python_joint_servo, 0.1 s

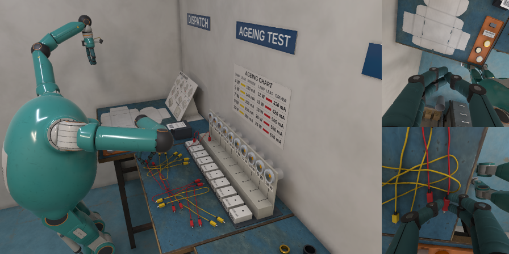R joints 84 49 -77 118 77 -80 -91, 372 -79 42, 0 5 -100, -100 2 0, 6, tips 0 -11 145, 12 14 146, -12 11 147. L joints 21 131 8 75 -52 112 -91, 330 511 467, 0 0 -100, 0 -100 0, 0, tips 0 6 145, 12 -3 146, -12 -3 146. Torso joints 461. Base. Camera -40 -1202 824, 47 76 -45, 84 -54 -3
right.servo_j([1.462, 0.852, -1.347, 2.067, 1.348, -1.402, -1.588])
right.gripper.move(0.006)
right.move_thumb(0.000, -0.011, 0.145)
right.move_index(0.012, 0.014, 0.146)
right.move_middle(-0.012, 0.011, 0.147)
left.servo_j([0.373, 2.289, 0.131, 1.302, -0.910, 1.958, -1.590])
left.gripper.move(0.000)
left.move_thumb(0.000, 0.006, 0.145)
left.move_index(0.012, -0.003, 0.146)
left.move_middle(-0.012, -0.003, 0.146)
torso.move(0.461)
base.move(0.000, 0.000, 0.000)

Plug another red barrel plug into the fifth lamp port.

right.servo_j([1.473, 0.898, -1.304, 2.102, 1.386, -1.382, -1.636])
right.gripper.move(0.000)
right.move_thumb(0.000, -0.001, 0.140)
right.move_index(0.012, 0.006, 0.143)
right.move_middle(-0.012, 0.002, 0.143)
left.servo_j([0.373, 2.289, 0.131, 1.303, -0.910, 1.958, -1.589])
left.move_thumb(0.000, 0.004, 0.144)
left.move_index(0.012, -0.002, 0.146)
left.move_middle(-0.012, -0.002, 0.146)
